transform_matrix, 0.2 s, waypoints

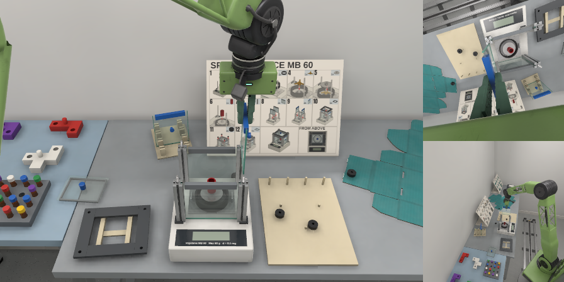R 731 -136 314, 0 0 -100, -54 84 0, 9. Base. Camera 141 -451 814, 64 44 -64, 56 -83 -1
matrix: -0.840 -0.543 0.001 0.731 -0.543 0.840 0.003 -0.136 -0.002 0.002 -1.000 0.314; gripper: 0.009
base: 0.000 0.000 0.000

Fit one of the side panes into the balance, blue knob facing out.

matrix: -0.839 -0.544 0.000 0.731 -0.544 0.839 0.003 -0.136 -0.001 0.002 -1.000 0.306; gripper: 0.000
